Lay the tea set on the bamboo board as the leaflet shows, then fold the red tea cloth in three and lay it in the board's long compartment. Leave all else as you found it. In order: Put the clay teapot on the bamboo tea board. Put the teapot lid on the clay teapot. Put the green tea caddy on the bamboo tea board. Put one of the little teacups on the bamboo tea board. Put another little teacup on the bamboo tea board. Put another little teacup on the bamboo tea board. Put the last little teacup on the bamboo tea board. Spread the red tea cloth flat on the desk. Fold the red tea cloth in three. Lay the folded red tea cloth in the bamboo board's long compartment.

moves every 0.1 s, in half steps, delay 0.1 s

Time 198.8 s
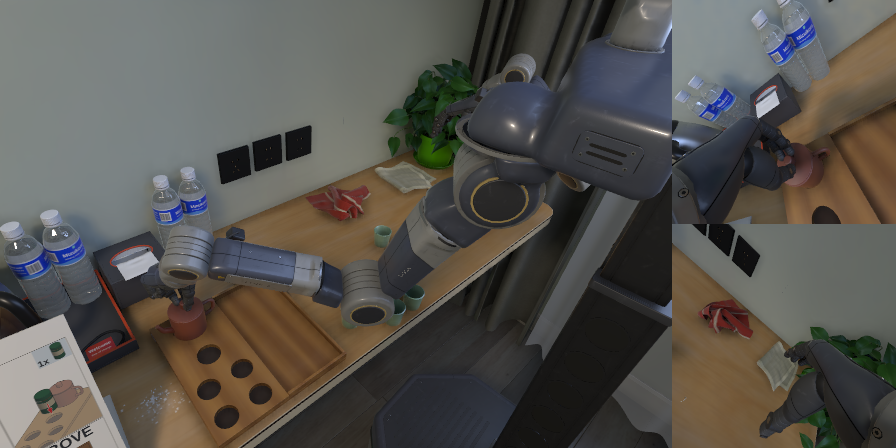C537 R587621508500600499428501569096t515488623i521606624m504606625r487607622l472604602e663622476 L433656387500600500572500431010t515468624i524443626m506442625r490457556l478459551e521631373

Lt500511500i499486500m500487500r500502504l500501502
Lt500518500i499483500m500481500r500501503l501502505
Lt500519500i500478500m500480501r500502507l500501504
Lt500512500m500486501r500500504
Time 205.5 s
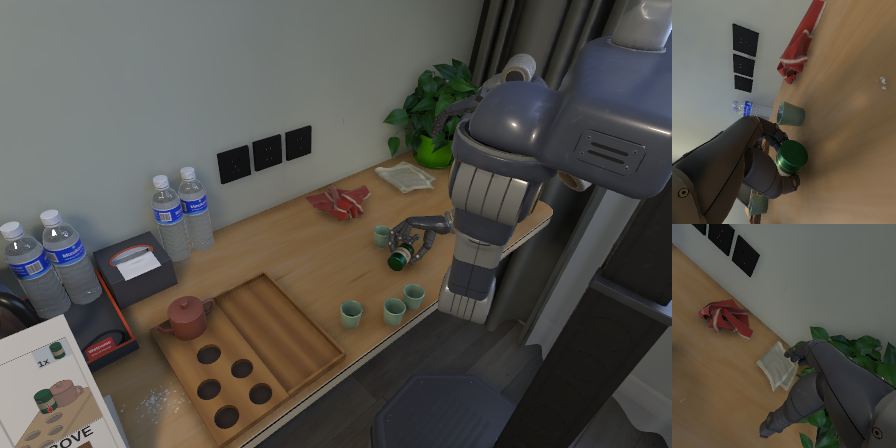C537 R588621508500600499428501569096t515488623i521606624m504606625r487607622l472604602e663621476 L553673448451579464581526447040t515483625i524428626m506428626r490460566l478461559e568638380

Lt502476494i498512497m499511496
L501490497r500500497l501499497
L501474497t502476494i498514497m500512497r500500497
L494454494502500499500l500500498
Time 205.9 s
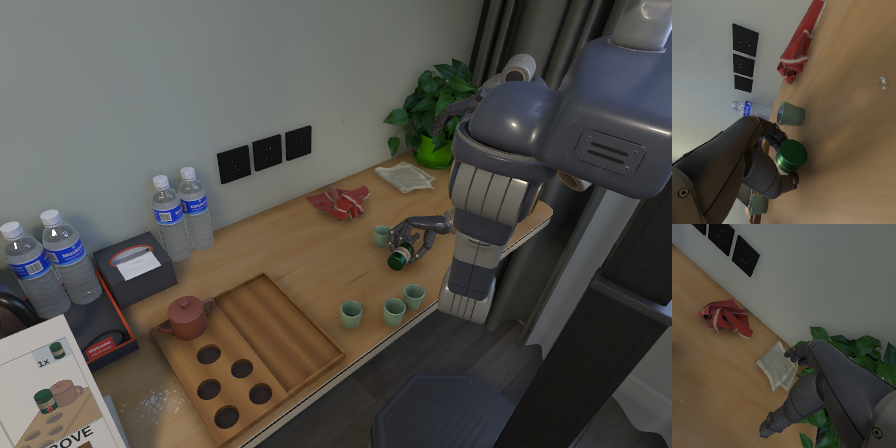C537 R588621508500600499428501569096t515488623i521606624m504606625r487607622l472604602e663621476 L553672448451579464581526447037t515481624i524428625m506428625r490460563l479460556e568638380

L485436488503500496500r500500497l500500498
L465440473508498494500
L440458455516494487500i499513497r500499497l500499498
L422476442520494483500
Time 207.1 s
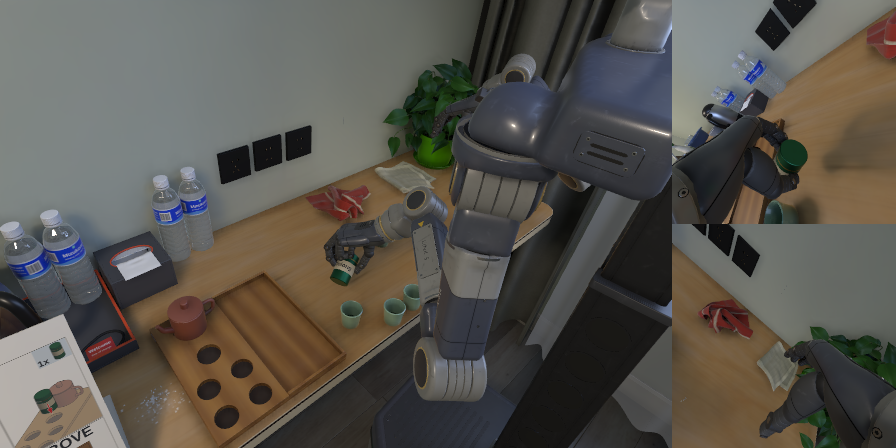C537 R588621508500600499428501569096t515488623i521606624m504606625r487607622l472604602e663622476 L512658419481598494593515466037t515481624i524429626m507429625r490457556l478458551e551636338

L414500432527490488500
L415500434527490488500e526470443
L415500434527490488500e521476459
L415500434527488488500e515480469
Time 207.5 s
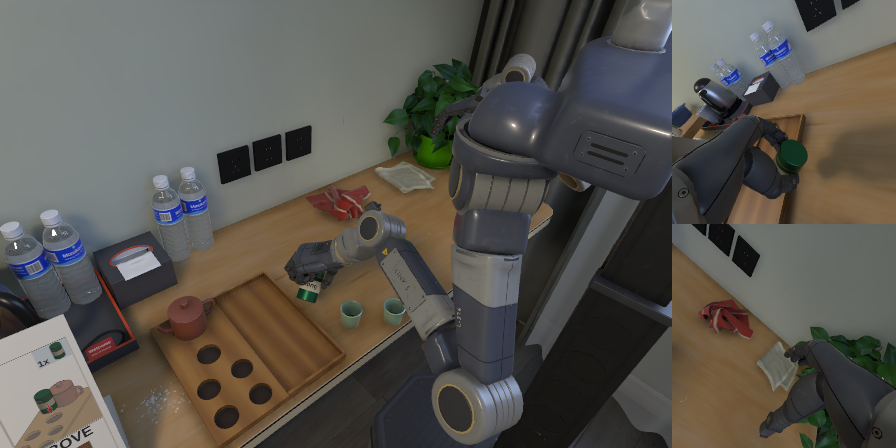C537 R588621508500600499428501569096t515488623i521606624m504606625r487607622l472604602e663622476 L493658405492599513596511476037t515481624i524429626m507429625r490457556l478458551e556629322

L414500432528488490500e505480475
L414500432529488491500e493480474
L414500432529488491500e481478474
L415500434529486491500e473476474
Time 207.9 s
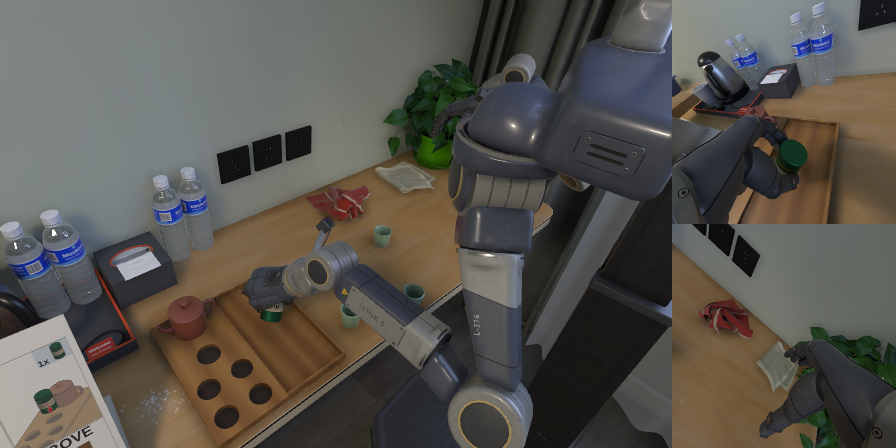C537 R587621508500600499428501569096t515488623i521606624m504606625r487607622l472604602e663622476 L474658392498594533599507486037t515481624i524429626m507429625r490457556l478458551e557625316

L415500434529486491500
L422502437528488494500
L432502443527488495500
L448506457520490496500
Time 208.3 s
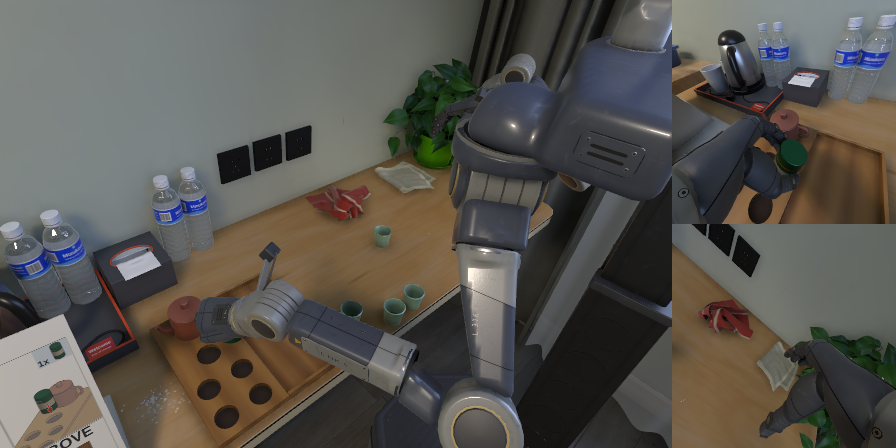C537 R587621508500600499428501569096t515488623i521606624m504606625r487607622l472604602e663622476 L457658379501587550600502495037t515481624i524429626m507429625r490457556l478458551e549619310

L468512474512492498500
L486512487506496499500
L498506496
L502500499
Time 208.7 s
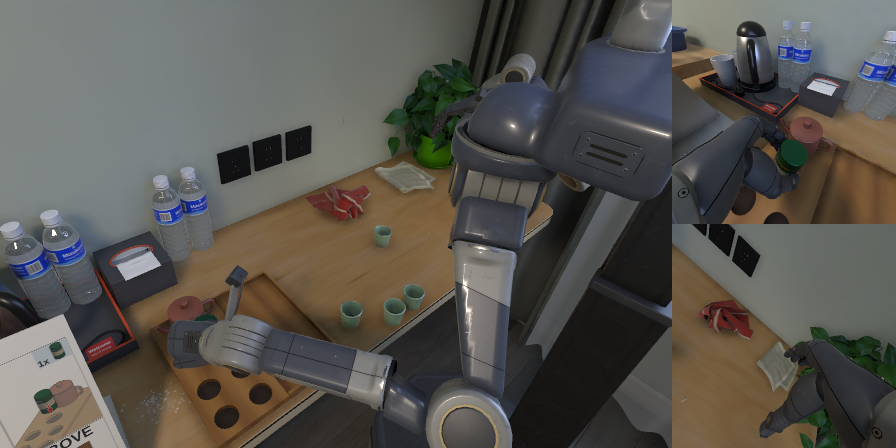C537 R587621508500600499428501569096t515488623i521606624m504606625r487607622l472604602e663622476 L447660372499579561600500502037t515481624i524429626m507429625r490457556l478458551e546618310

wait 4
L503498501
hold
L503500501
hold
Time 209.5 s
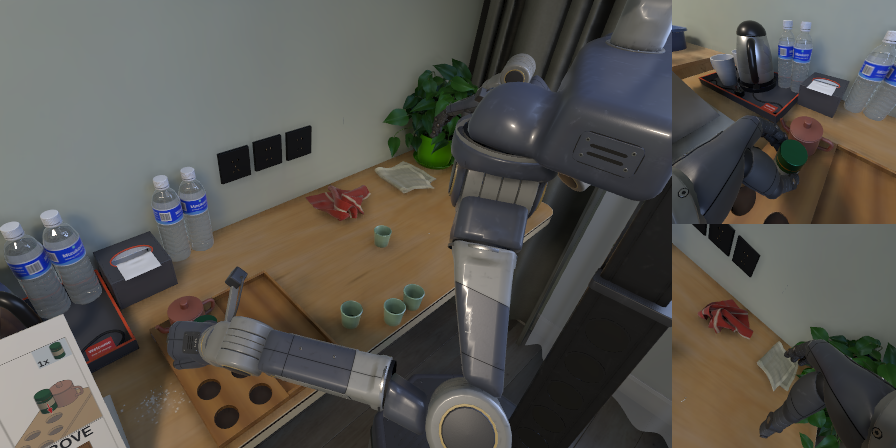C537 R587621508500600499428501569096t515488623i521606624m504606625r487607622l472604602e663622476 L447660372499579561600500502037t515481624i524429626m507429625r490457556l478458551e546618310

Lt503476494m499512496
hold
L502502499
L499506498
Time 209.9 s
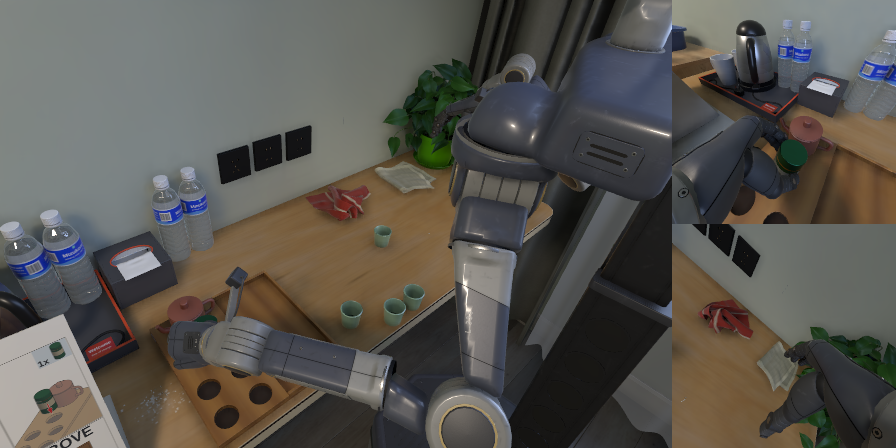C537 R587621508500600499428501569096t515488623i521606624m504606625r487607622l472604602e663622476 L447661372499579561600500502037t515481624i524429626m506429625r490457556l478458551e546618310

L499510498
L502510499
L504508503502500499500
L503504505504498500500
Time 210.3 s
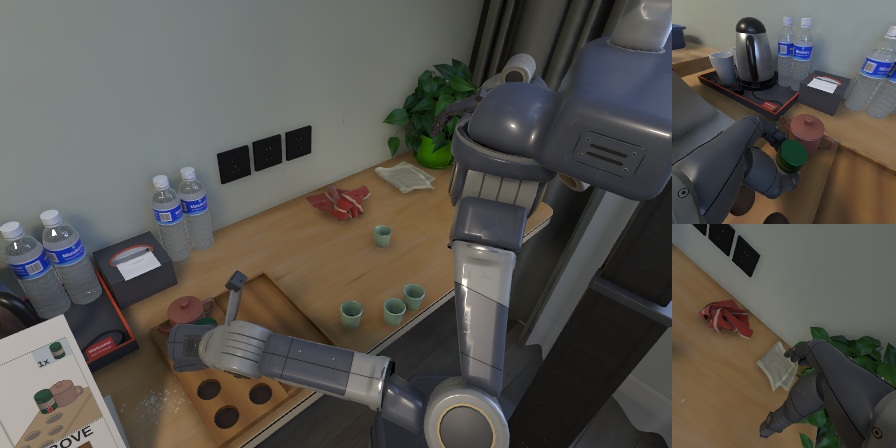C537 R587621508500600499428501569096t515488623i521606624m504606625r487607622l472604602e663622476 L447663372499579561600500502037t516481624i524429626m506429625r490457556l478458551e546619311

L502502504511500499500
L502504499516500501500
L503506496521500500500
L501506493523500501500
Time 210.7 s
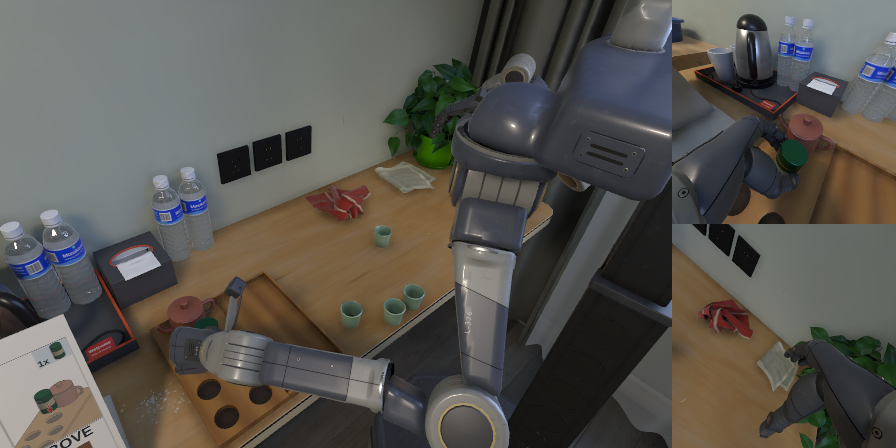C537 R587621508500600499428501569096t515488623i521606624m504606625r487607622l472604602e663622476 L447664373499574567600499502037t516481624i524429626m506429625r490457556l478458551e547620312

L502508490521500500500
L502508487518500500500
L502508487516500501500
L503506489514500501500
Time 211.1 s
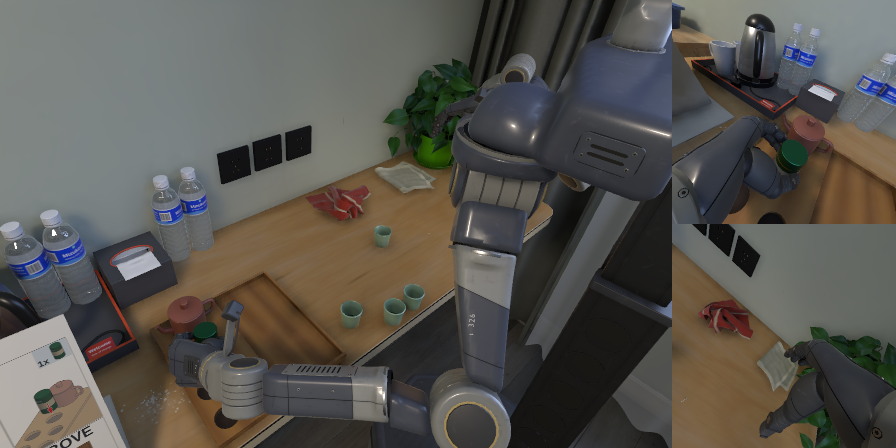C537 R587621508500600499428501569096t515488623i521606624m504606625r487607622l472604602e663622476 L447665371499563578600499502037t515481624i524429626m506429625r490457556l478458551e549625317

L502502492
hold
L501500497502500499500
hold
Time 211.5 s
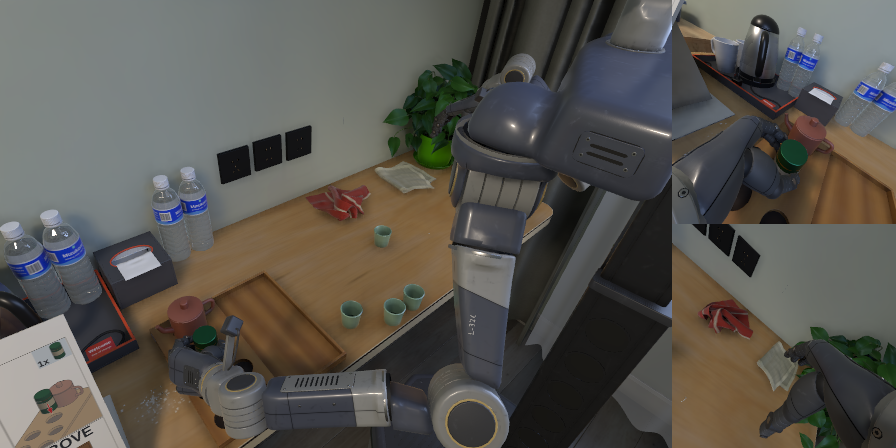C537 R587621508500600499428501569096t515488623i521606624m504606625r487607622l472604602e663622476 L447666370499558581600500502037t516481624i524429626m506429625r490457556l478458551e550626319

hold
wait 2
Lt501488498i499506499m500506498
Lt499500500i500501500m500501500
Lt500501500i500498500m500499500
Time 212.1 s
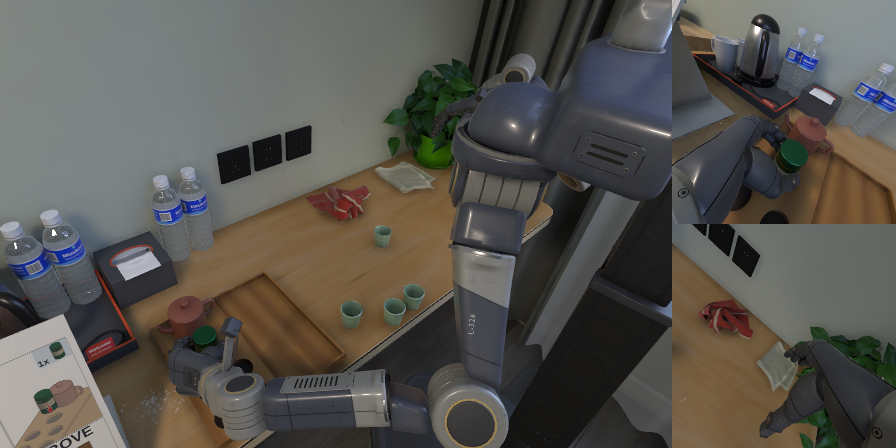C537 R587621508500600499428501569096t515488623i521606624m504606625r487607622l472604602e663622476 L447666370499557582600499502038t516482624i524429626m506429625r490457556l478458551e550627319

Lt500502500i500497500m500497500
Lt500503500i500496500m500496500
Lt500507500i500491500m500491500r500501502l500501501
Lt500508500i500489500m500489500r500504504l501502505
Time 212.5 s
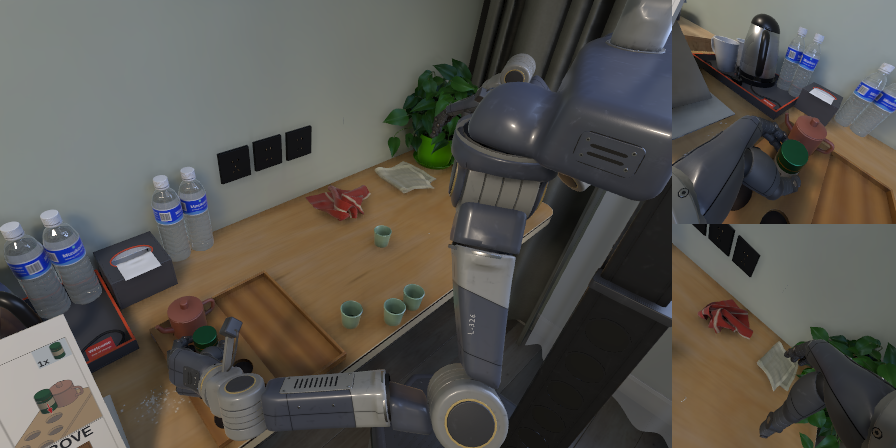C537 R587621508500600499428501569096t515488623i521606624m504606625r487607622l472604602e663622476 L447666370499557582600499502045t516485625i524425626m506425625r490457556l478458551e550627319

Lr500501505l500501504
Lt500502500r500501503l501502504
Li499499500r499499504l501501504
L502490495l501501504
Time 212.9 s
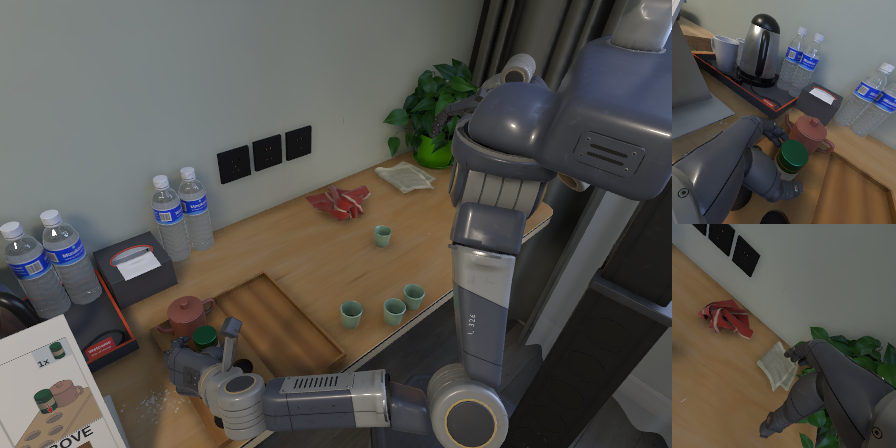C537 R587621508500600499428501569096t515488623i521606624m504606625r487607622l472604602e663622476 L447666370499557582600499502062t515492625i524415626m506415625r490459560l478460555e550626319

L502474487r500499503
L503454480r500500502
L502434478l500500501
L512432501491498500500r500501501e510466459
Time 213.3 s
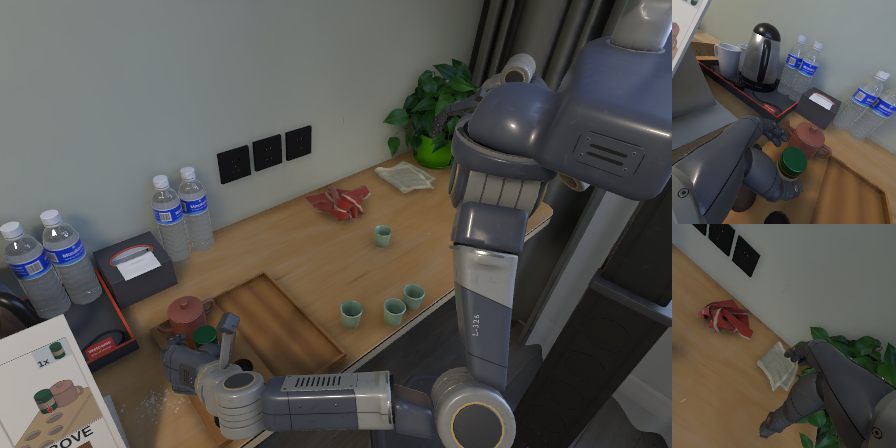C537 R587621508500600499428501569096t515488623i521606624m504606625r487607622l472604602e663622476 L447659367499558582600499502062t515492625i523415626m506415625r490459564l479461559e550625317

L530450540477494499500r500501501e517460455
L547472568470492500500e514464463
L554486571472492499500e507476476
L556492568471492497500r500500501e507506505
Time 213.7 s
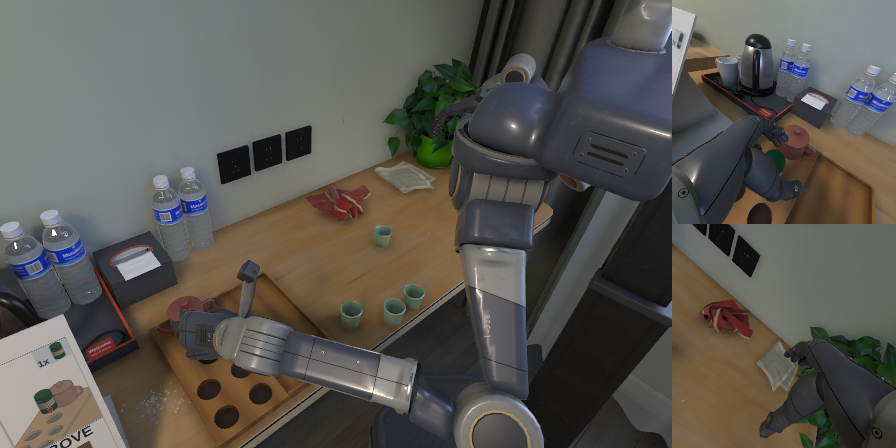C537 R587621508500600499428501569096t515488623i521606624m504606625r487607622l472604602e663621476 L454651376496571571600499506062t515492625i523415626m506415625r490460565l479461560e553617308

L562496562469492496500e515538537
L571496557465490498500e519550553
L581496550464490496500e515544551
L589496544463490495500e505534543
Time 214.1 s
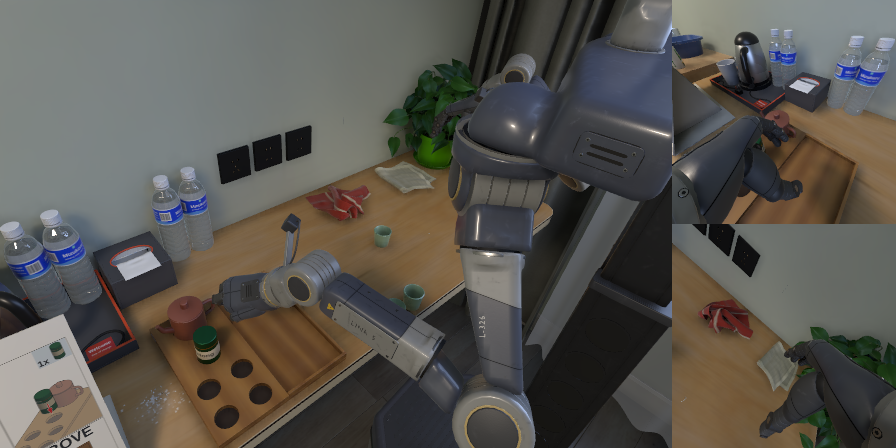C537 R587621508500600499428501569096t515488623i521606624m504606625r487607622l472604602e663622476 L469650389494586551599500513062t515492625i523415626m506415625r490460566l479461560e556623314

L596498535463490495500e494524535
L601498528465490494500e484520529
L603500520467492493500e476518528
L605502515468494492500e471520531
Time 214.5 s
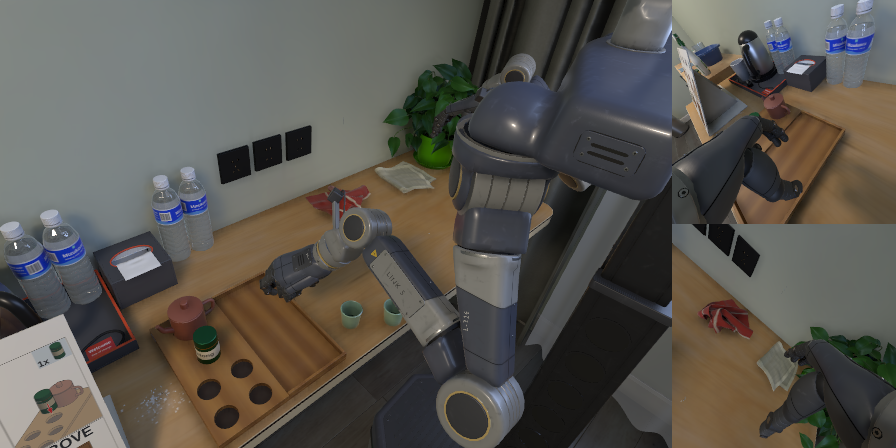C537 R587621508500600499428501569096t515488623i521606624m504606625r487607622l472604602e663621476 L490650395494596527598500521062t515492625i523415626m506415625r490460566l479461560e556629322

L607504509470494491500e470520538
L602512505470492491500e474520541
L584528501476494493500e479512529
L563542499483498493500e484504513
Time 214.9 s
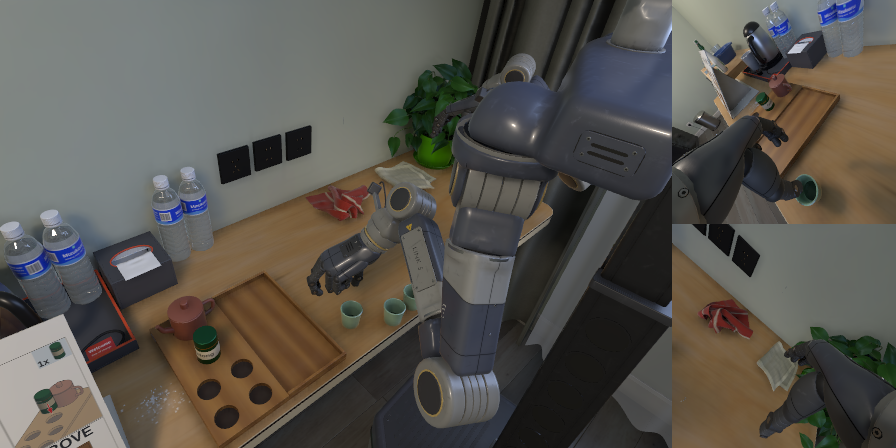C537 R587621508500600499428501569096t515488623i521606624m504606625r487607622l472604602e663621476 L509650397497600509596501527062t515492625i523415626m506415625r490460566l479461560e550632329

L535544497488500495500
L514534497
L504518498
L501506497
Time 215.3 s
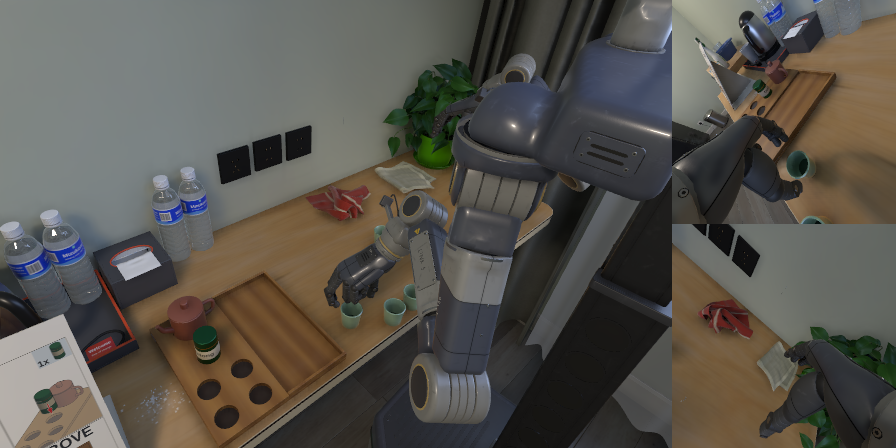C537 R587621508500600499428501569096t515488623i521606624m504606625r487607622l472604602e663622476 L518659397499600500596500528062t515492625i523415626m506415625r490460566l479461560e548633330

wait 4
L501500497
hold
hold
L501502497
L501512497
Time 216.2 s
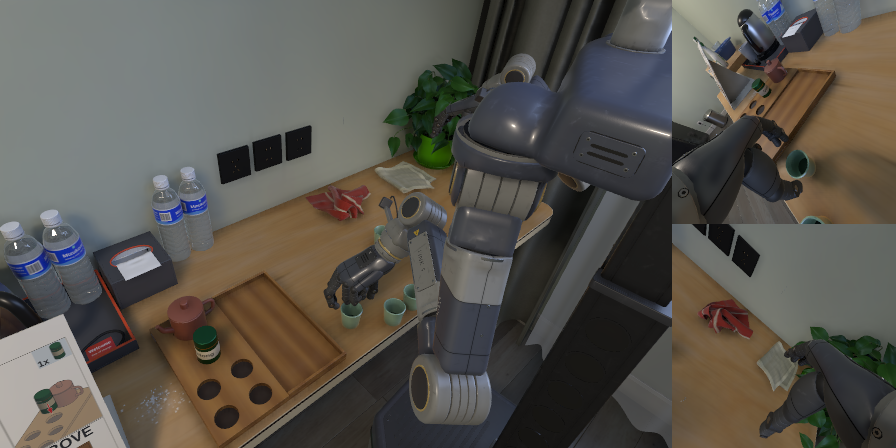C537 R587621508500600499428501569096t515488623i521606624m504606625r487607622l472604602e663622476 L518660396500600500596500527062t515492625i523415626m506415625r490460566l479461560e548632329

L499524498
L499534498500498500500
L501538497
L502534499
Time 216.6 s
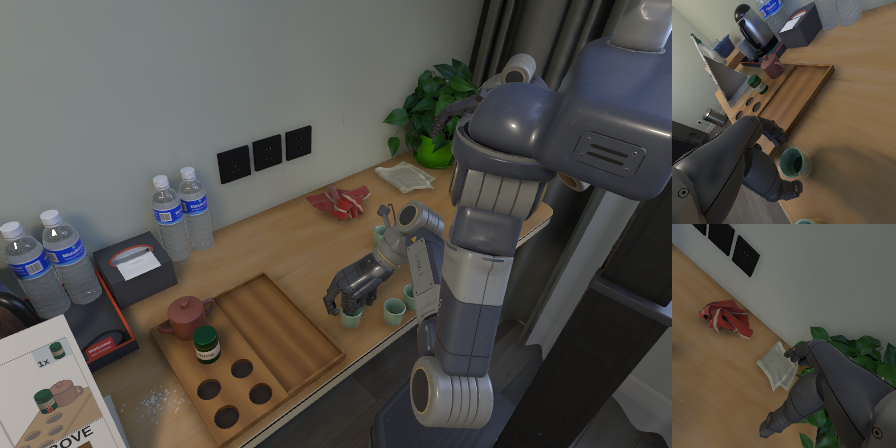C537 R587621508500600499428501569096t515488623i521606624m504606625r487607622l472604602e663622476 L518666396500600500596500528062t515492625i523415626m506415625r490460566l479461560e548632328

L502524499
L501512497
hold
hold
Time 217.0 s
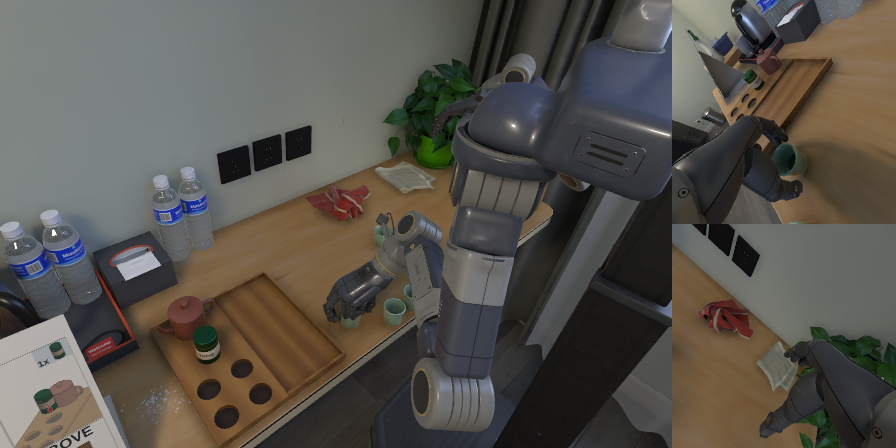C537 R587621508500600499428501569096t515488623i521606624m504606625r487607622l472604602e663622476 L518670396500600500596500528062t515492625i523415626m506415625r490460566l479461560e548631326

hold
Lt500496500i500503500m500505500
hold
Lt499496500i500504500m500505500
Lt499496500i500504500m500505500
Lt500496500i500504500m500505500
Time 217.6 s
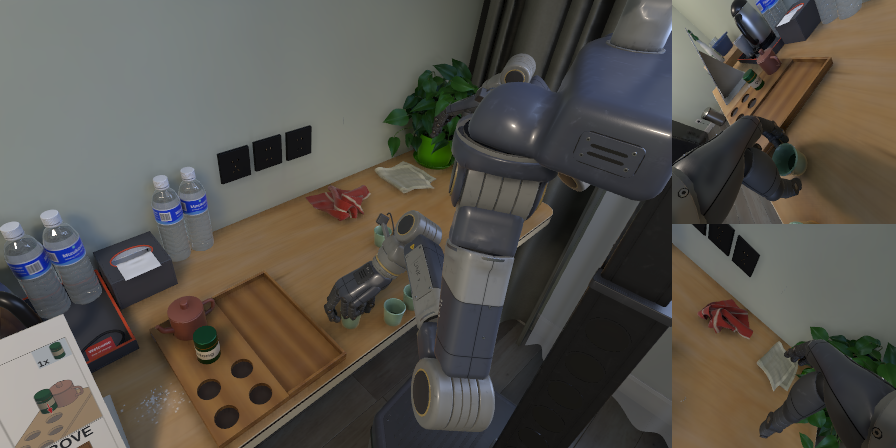C537 R587621508500600499428501569096t515488623i521606624m504606625r487607622l472604602e663622476 L518670396500600500596500528054t515488625i523418626m506420625r490460566l479461560e548631326

Lt500496500i500505500m500505500
Lt500496500i500505500m500505500
Lt500496500i500506500m500505500
Lt500496500i500506500m500505500
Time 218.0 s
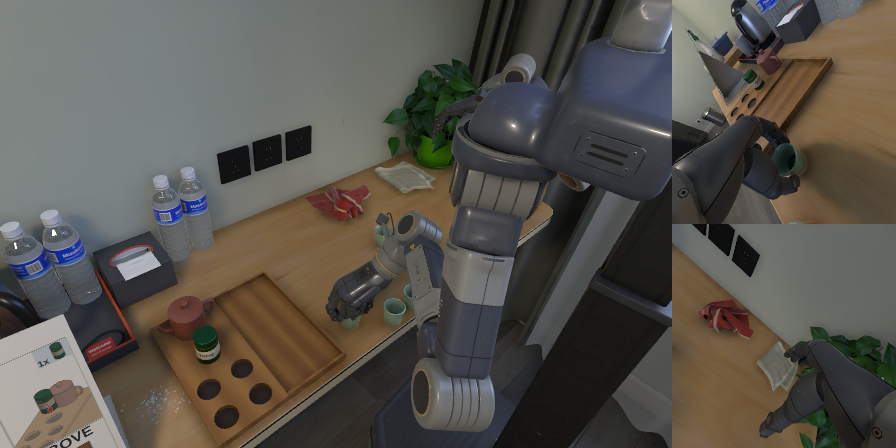C537 R587621508500600499428501569096t515488623i521606624m504606625r487607622l472604602e663622476 L518670396500600500596500528044t515484625i523424626m506426625r490460566l479461560e548631326

Lt500501500i500506500m500499500
Lt500495499i500503499m500502499
Lt501483497i499507498m500507498r500500498l500499498
Lt502472493i499511497m499512496r500500497l501500497
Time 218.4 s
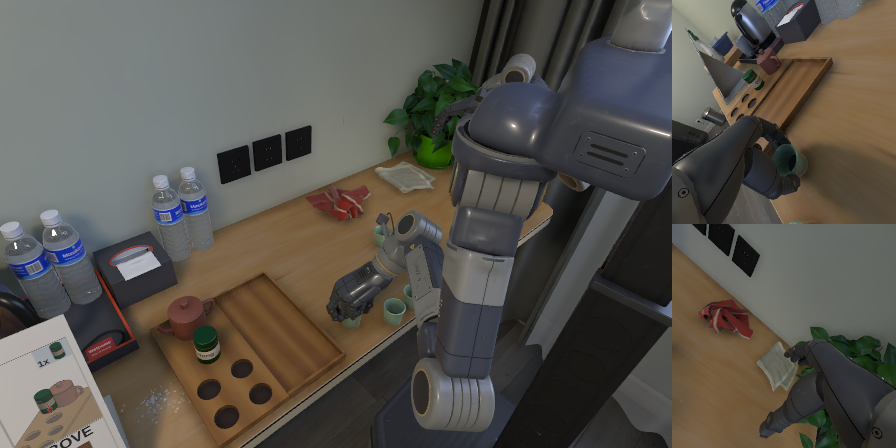C537 R587621508500600499428501569096t515488623i521606624m504606625r487607622l472604602e663622476 L518670396500600500596500528041t515484625i524428626m506427626r490460566l479461560e548631326

Lt502478496i499510498m500510497r500500497l501499497
L501490497i499511498m500511497r500500497l501499497
L499472498t502479496i499512498r500500497e496500505
L485460490t502478495i499512497r500500497l500500498e497498499
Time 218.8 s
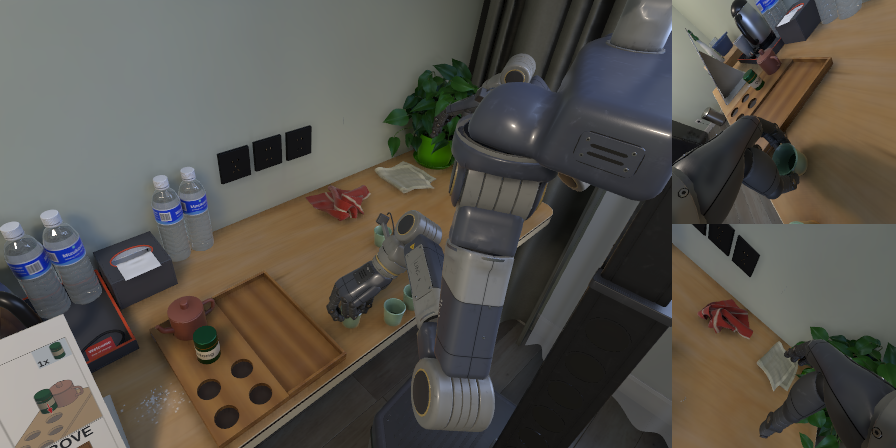C537 R587621508500600499428501569096t515488623i521606624m504606625r487607622l472604602e663622476 L518669396500600500596500528038t515481624i524428626m506429625r490459563l479460556e548631326

L464456474t502477494r500500497l500500498
L441466457t502476494l500500498
L423482444t502474494i498513497m499512496r500499497l500499498e515478460
L414496439t502472492i498514496m499513495l500499498e515476460
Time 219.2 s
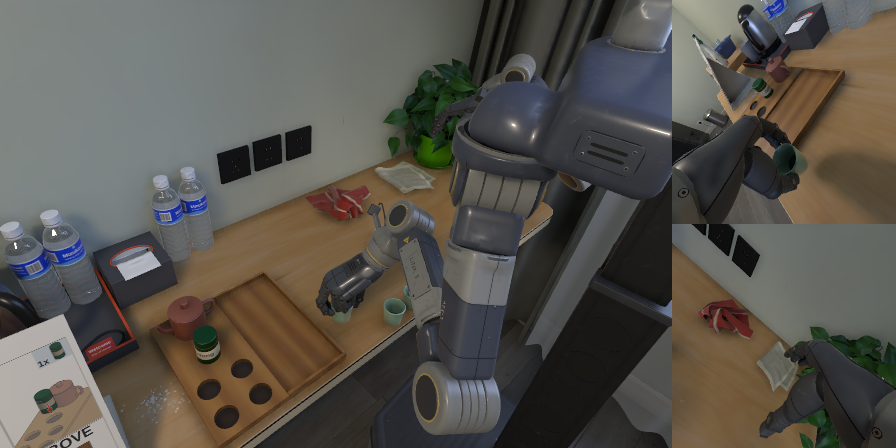C537 R587621508500600499428501569096t515488623i521606624m504606625r487607622l472604602e663622476 L510661391500600500596500528038t515481624i524428625m507429625r490460559l479460553e549629324

L411500439t502471492i498515496m499514495r500499498e517480468
L411500439r500499499l500499499e514484479
L411498439e507490487
L411498439e498494492
